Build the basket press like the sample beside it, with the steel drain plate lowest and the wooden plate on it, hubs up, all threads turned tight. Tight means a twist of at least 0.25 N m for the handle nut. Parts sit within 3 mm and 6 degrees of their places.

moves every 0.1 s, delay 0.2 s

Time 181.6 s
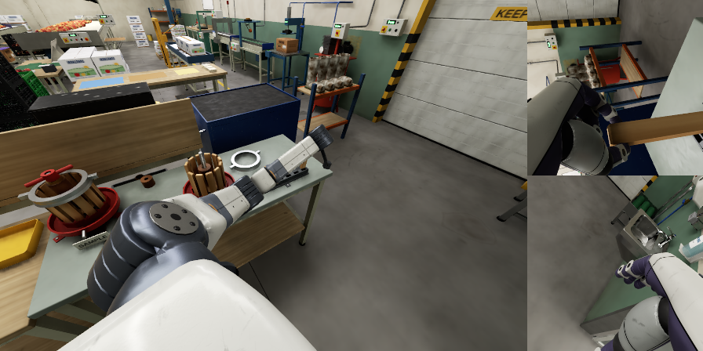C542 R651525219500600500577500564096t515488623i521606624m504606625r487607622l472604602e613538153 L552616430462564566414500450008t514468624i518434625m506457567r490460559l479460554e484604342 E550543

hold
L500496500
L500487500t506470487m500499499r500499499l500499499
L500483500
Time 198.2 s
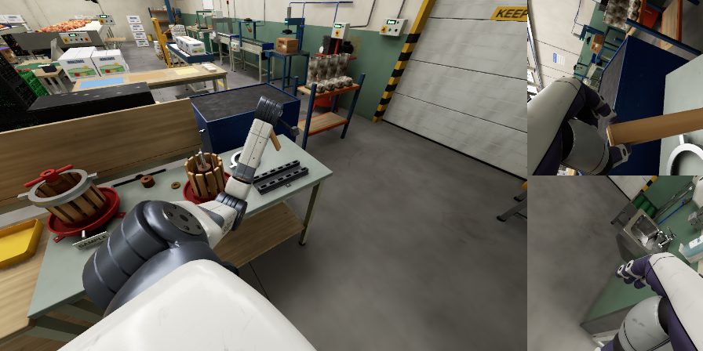C542 R651525219500600500577500564096t515488623i521606624m504606625r487607622l472604602e613538153 L508591426470582549449530419009t515469624i516434625m506455562r490457556l478458551e473614336 E550543

L551516502498515513500
L549520503498514513500
L547523505498514513500t504470488
L543528506498514512500
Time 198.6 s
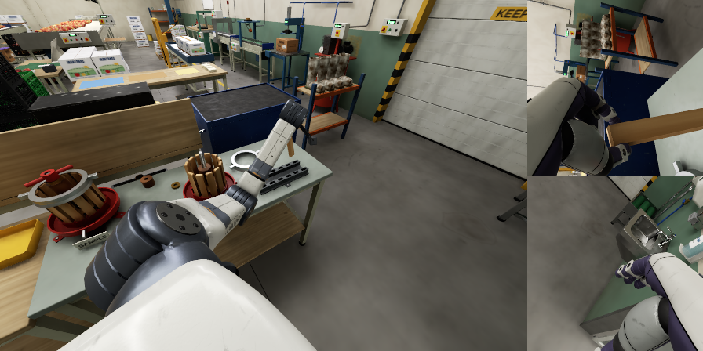C542 R651525219500600500577500564096t515488623i521606624m504606625r487607622l472604602e613538153 L529597427465577554429516432009t515469624i516434625m506455562r490457556l478458551e481610339 E550543

L538533507498514512500
L529535507498512511500
L516531505499509508500
L507522502499505504500
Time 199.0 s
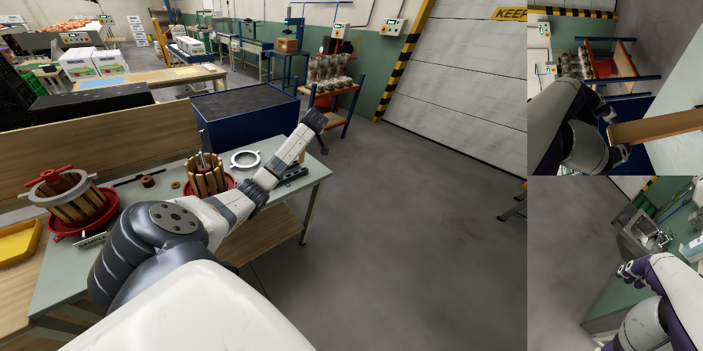C542 R651525219500600500577500564096t515488623i521606624m504606625r487607622l472604602e613538153 L547608429462572559415499447009t515469624i516435625m506455562r490457556l478458551e489605340 E550543

L502511501
hold
Lt505470487
hold
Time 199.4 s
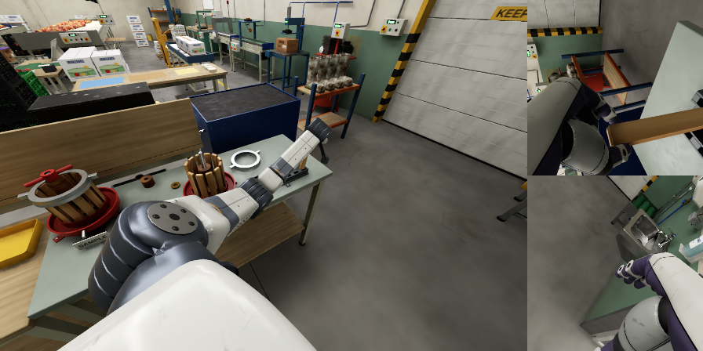C542 R651525219500600500577500564096t515488623i521606624m504606625r487607622l472604602e613538152 L552617431461569561412491454009t515469624i516435625m506455562r490457556l478458551e491605340 E550543

L499500500500500499500
L499501499503498497500
L499501499505495495500
L500502499505494494500
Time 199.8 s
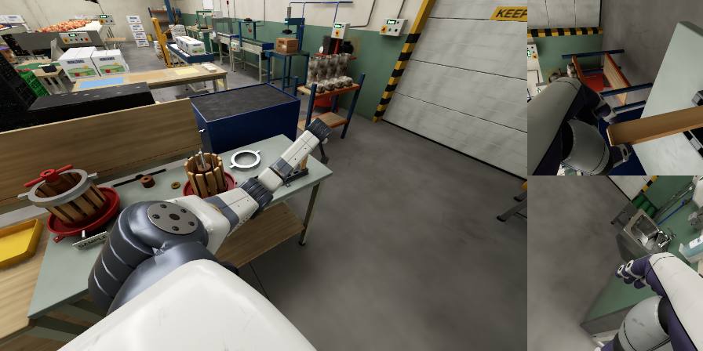C542 R651525219500600500577500564096t515488623i521606624m504606625r487607622l472604602e613538153 L551617431462570561412491454009t516469624i516434625m506455562r490457556l478458551e491605340 E550543

L500501499505495494500
hold
hold
hold
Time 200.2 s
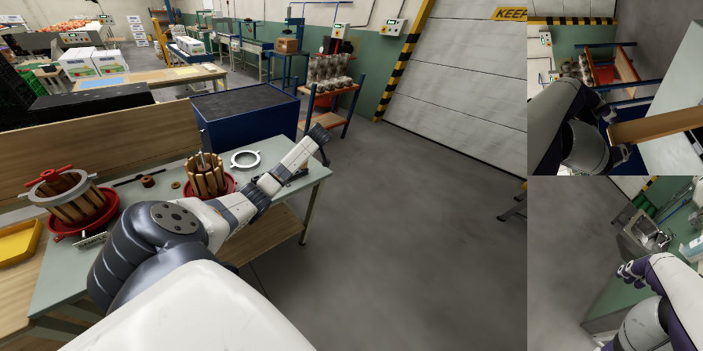C542 R651525219500600500577500564096t515488623i521606624m504606625r487607622l472604602e613538153 L551618431463568563415502448009t516469624i516434625m506455562r490457556l478458551e490608337 E550543

hold
L500500500
L499502500500501500500
L497503500500502500500
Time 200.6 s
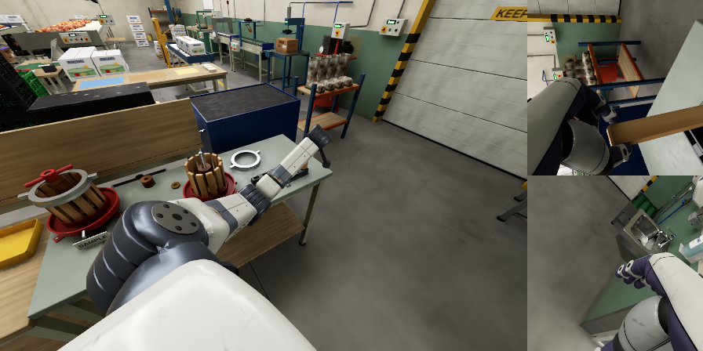C542 R651525219500600500577500564096t515488623i521606624m504606625r487607622l472604602e613538153 L551618430463568563415503447009t516469624i516434625m506455562r490457556l478458551e490609337 E550543

L497504501
L499505501
L500506500
L501505499500500501500
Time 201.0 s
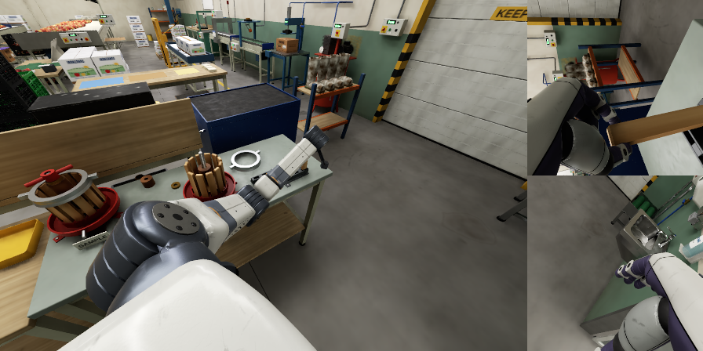C542 R651525219500600500577500564096t515488623i521606624m504606625r487607622l472604602e613538153 L551619431464568564414503449009t516469624i516434625m506455562r490457556l478458551e488609337 E550543

L501505500
L502505500500500501500
L502505500500500501500
L501504500500500501500
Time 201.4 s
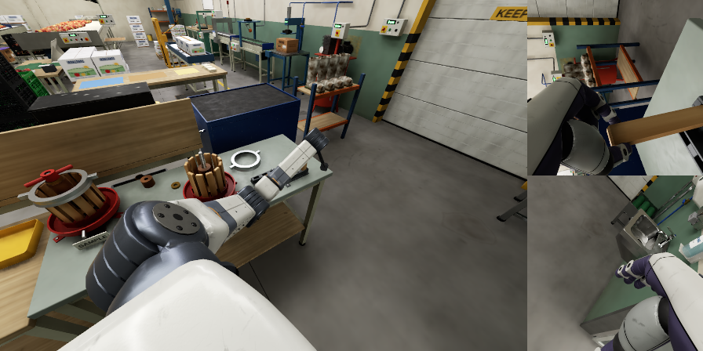C542 R651525219500600500577500564096t515488623i521606624m504606625r487607622l472604602e613538153 L551622431463568564414502449009t516469624i516434625m506455562r490457556l478458551e489610337 E550543

L501504500500500501500
L501505500500500501500
L502505500500500501500
L501505500
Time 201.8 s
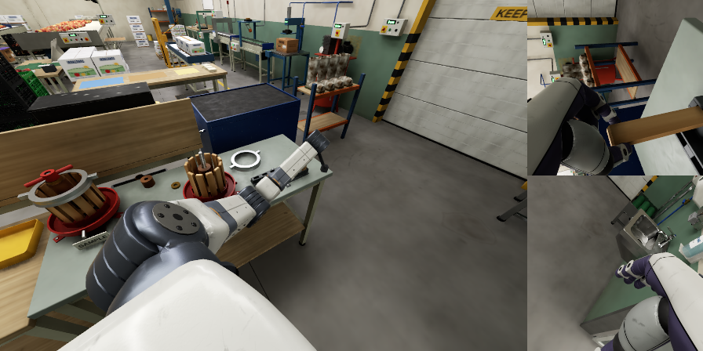C542 R651525219500600500577500564096t515488623i521606624m504606625r487607622l472604602e613538153 L551623431463567564414501449009t516469624i516434625m506455562r490457556l478458551e489610336 E550543

L501505499
L500505499
hold
hold
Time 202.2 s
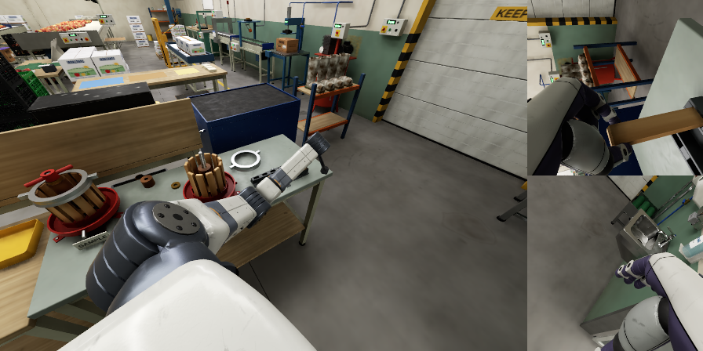C542 R651525219500600500577500564096t515488623i521606624m504606625r487607622l472604602e613538153 L552625431462567564414500449009t516469624i516434625m506455562r490457556l478458551e489610336 E550543

Lt502484495i501517495
L500501500t501500500i500501500
L501500500t500502500i500498500
L501499499t500504500i501496500
Lt501512500i501489500m500501503r500501502l500501501
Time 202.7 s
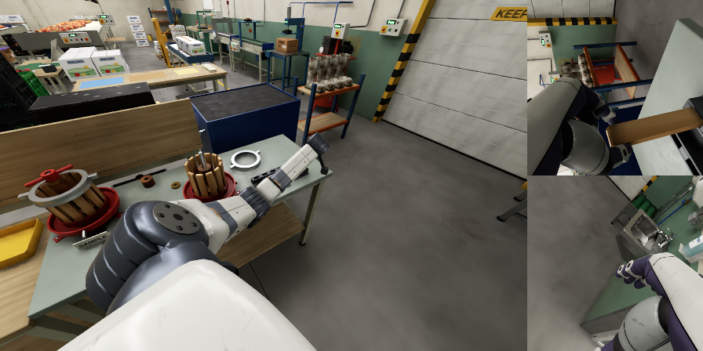C542 R651525219500600500577500564096t515488623i521606624m504606625r487607622l472604602e613538153 L552626431462567564414500449011t515470624i515434625m506455562r490457556l478458551e489610336 E550543

L501497498t500513499i500488500m500502507r501503503l501502505
L504488493t500509500i500494500m500502508r500501505l500501503
L508480488500499500500t499503500i499500500m500501507r500501503l501502505
L508479488500495497500m500500505r500499505l500500503
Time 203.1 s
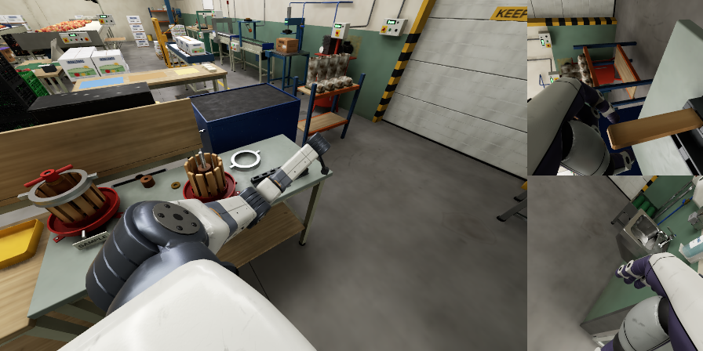C542 R651525219500600500577500564096t515488623i521606624m504606625r487607622l472604602e613538153 L552625430462567564414500449025t516480624i516424625m506456565r490458557l478459552e489610336 E550543

L506484492499490494500t500499500r500501505
L503489497498486492500m500500502r500501505l500500502
L502491500497484491500
L500493501497483490500
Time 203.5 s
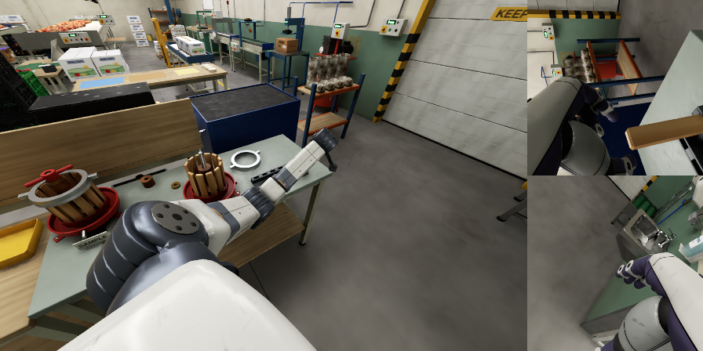C542 R651525219500600500577500564096t515488623i521606624m504606625r487607622l472604602e613538153 L555618426461569561418503443028t515483624i515424625m506457573r490459563l478460557e493610335 E550543

L500493501498483490500l501500501
L500494501498484490500
L500493502498484490500
L499493503497483490500l500501501
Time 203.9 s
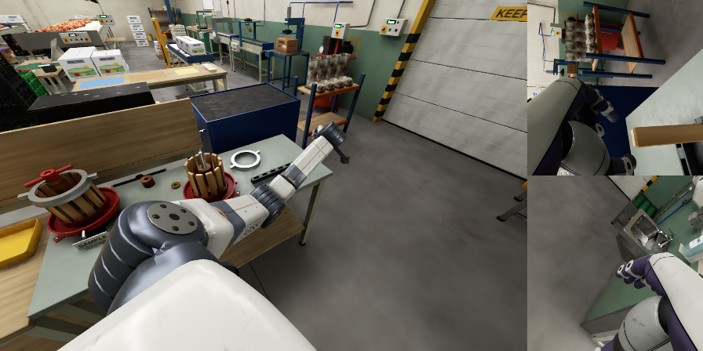C542 R651525219500600500577500564096t515488623i521606624m504606625r487607622l472604602e613538153 L555615425458577548435511425027t515483624i515424625m506457574r490460566l478460558e500607334 E550543

L499493503497483490500
L498494504498483490500
L498495504498483490500
L498495505497483490500
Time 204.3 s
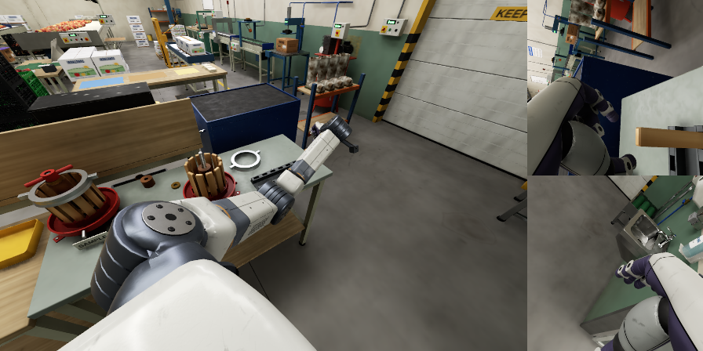C542 R651525219500600500577500564096t515488623i521606624m504606625r487607622l472604602e613538153 L555612426460585535457516411027t515483624i515424625m506457574r490460566l478461560e507602334 E550543

L497495506497483489500
L496497506498484490500
L496499506498484490500
L496501506498483490500
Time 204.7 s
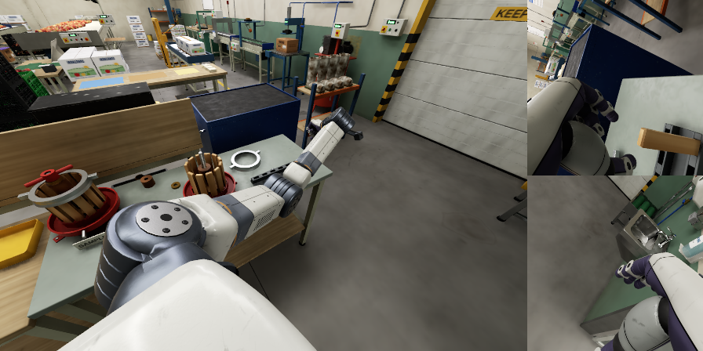C542 R651525219500600500577500564096t515488623i521606624m504606625r487607622l472604602e613538153 L554610428468592521486517403027t515483624i515424625m506457574r490460566l478461560e512594336 E550543

L497501506498484490500
L498501503498490494500
L499500501
hold
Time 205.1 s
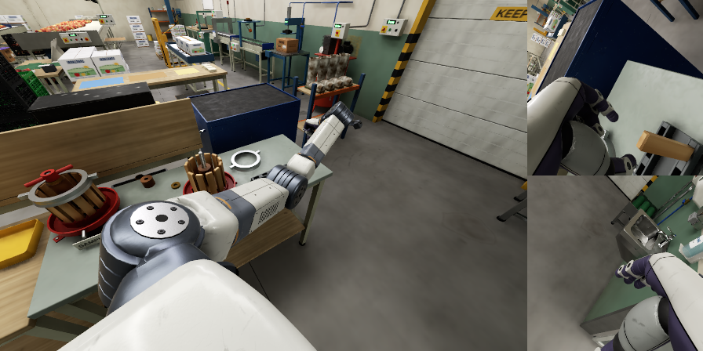C542 R651525219500600500577500564096t515488623i521606624m504606625r487607622l472604602e613538153 L553611429476596512508515401027t515483624i515424625m506457574r490460566l478461560e514589337 E550543

hold
hold
L499502502499493496500t500495500i500505500
L497503504498486492500
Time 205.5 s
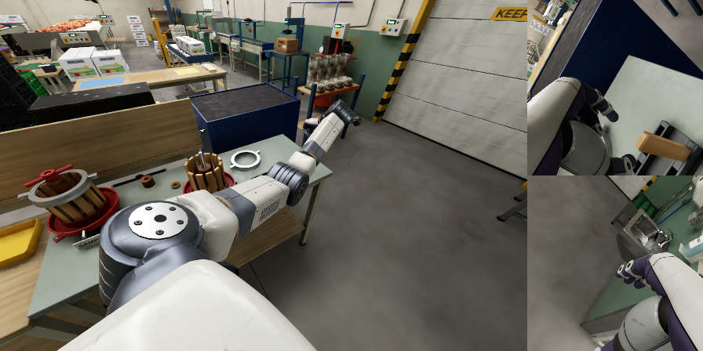C542 R651525219500600500577500564096t515488623i521606624m504606625r487607622l472604602e613538153 L553611430478597511512513402027t515483624i515424625m506457574r490460566l478461560e515587338 E550543

L497504504498483490500i500505500
L497505503498483490500t500496500i500505500
L497505502497484490500t500496500
L498506501497485490500t500499500i500501500
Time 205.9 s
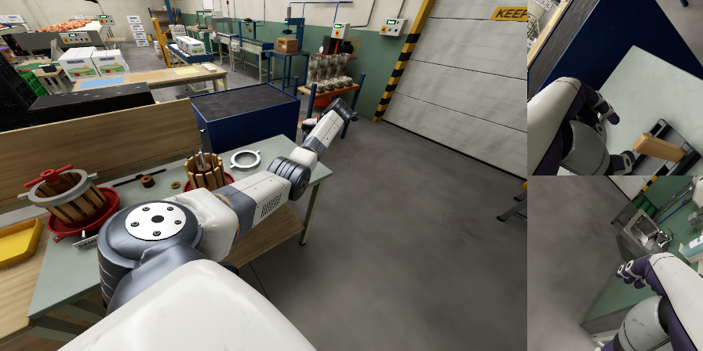C542 R651525219500600500577500564096t515488623i521606624m504606625r487607622l472604602e613538153 L552612431487599505531509405020t515478624i515429625m506457574r490460566l478461560e516581340 E550543

L499510500498488493500t500493499i500507499m500500499r500500499l501500499
L499513500499493496500t499500500i500501500m500499501r500499500l501500500
L499509500500497498500t500494499i500506499m500499500r500500499l500500499
L500504500t500501500i500498500m500500501r500500501l500500501
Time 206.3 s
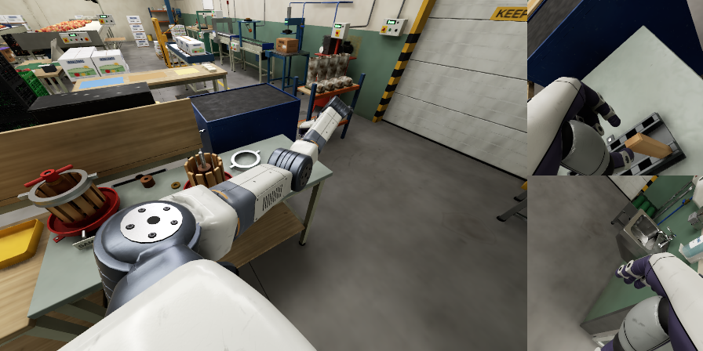C542 R651525219500600500577500564096t515488623i521606624m504606625r487607622l472604602e613538153 L552615431498600500548501412015t515475624i515432625m506457574r490460566l479461560e516577341 E550543

hold
hold
hold
L500509501t500496500i500503500r500500499
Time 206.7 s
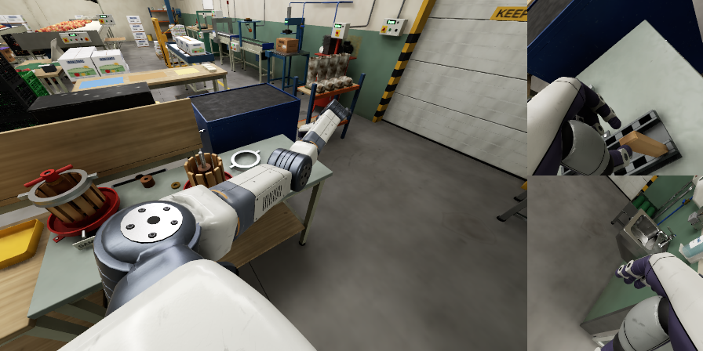C542 R651525219500600500577500564096t515488623i521606624m504606625r487607622l472604602e613538153 L552618431500600500551500414012t515473624i515434625m507457574r490460566l479461560e516578341 E550543

L499519502
L499523501i500503500
L499519501t500497500i500504500
L500511500t500497500
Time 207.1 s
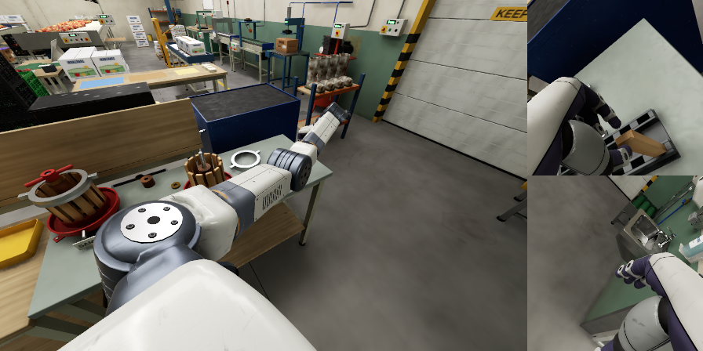C542 R651525219500600500577500564096t515488623i521606624m504606625r487607622l472604602e613538153 L552621431500600500550500414010t515471624i516435625m507457574r490460566l479461560e516578341 E550543

Li500504500
Lt500497500i500504500
Lt499497500i500504500
Lt500497500i501504500
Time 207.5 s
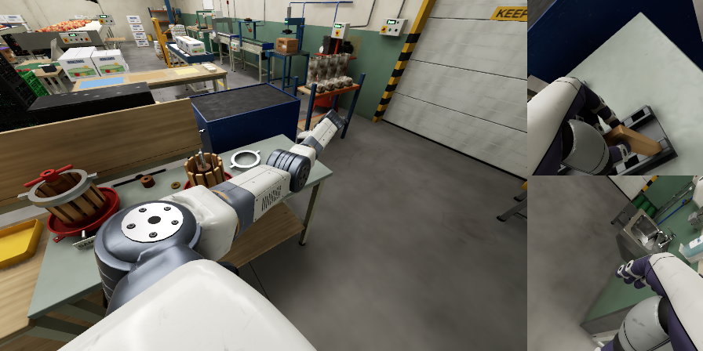C542 R651525219500600500577500564096t515488623i521606624m504606625r487607622l472604602e613538153 L551626431500600500550500414004t515467624i516439625m507457574r490460566l479461560e515579341 E550543

L500498500t500501500i500501500
L500487500t501494498i501507498m500500499r500500499l500500499
L500475501t502487496i502512495m500500497r500500497l501500497
L497462502500503500500t502483494i503515493
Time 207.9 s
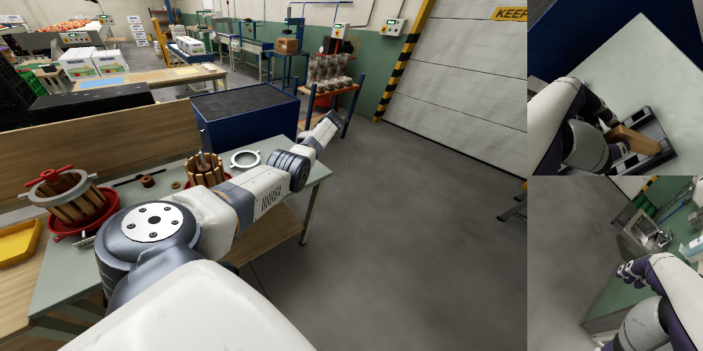C542 R651525219500600500577500564096t515488623i521606624m504606625r487607622l472604602e613538153 L551626431500600500550500414002t515466624i516441626m507457574r490460566l479461560e515579341 E550543

L491456503500507500500i503514494m500500497r500500497l501499497
L480456505500510500500i502515495m500500497r500500497l501500497
L469461508500512500500m500500497
L458469509500513500500i502516494m500500497r500500497l500500498
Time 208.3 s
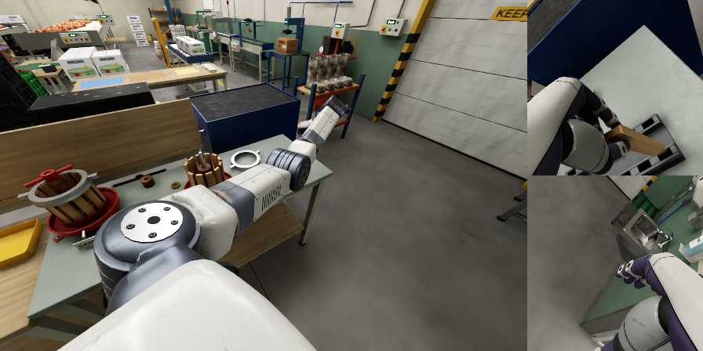C542 R651525219500600500577500564096t515488623i521606624m504606625r487607622l472604602e613538153 L549610432500600500545500411000t515464624i517443625m507457571r490460562l479461557e514580342 E550543

L451474508500513500500m500500497r500500497l500500498
L448480504499513500500
L447482501499513500500m500500497r500499498l500499498
L446484498500513500500
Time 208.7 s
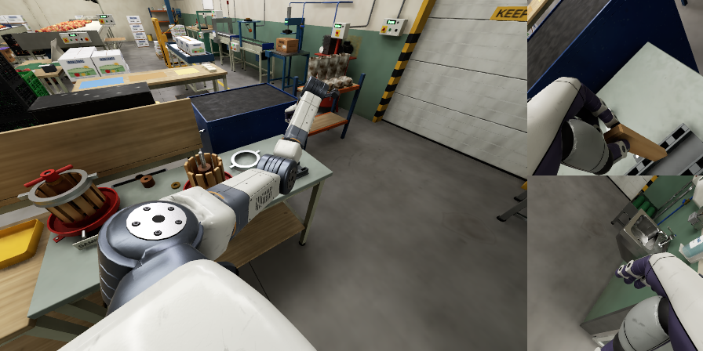C542 R651525219500600500577500564096t515488623i521606624m504606625r487607622l472604602e613538152 L534598435500600500530500405000t515464624i516443625m507457568r490460559l479461554e507585344 E550543

L446485495500513500500
L446487493500513500500m500499498r499499499l500499499
L446487491500513500500
L447487489500513500500
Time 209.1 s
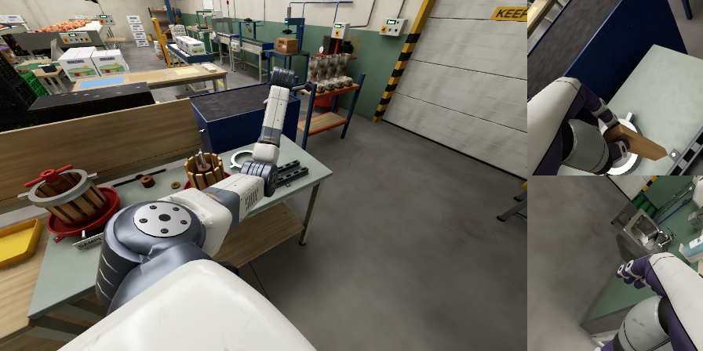C542 R651525219500600500577500564096t515488623i521606624m504606625r487607622l472604602e613538153 L512591435500600500511500401000t515464624i516443625m507457565r490460558l479460552e495592347 E550543

L447487487499513500500m500499499r500499499l500499499
L447487485499513501500
L447487483500513501500
L448488481500513500500
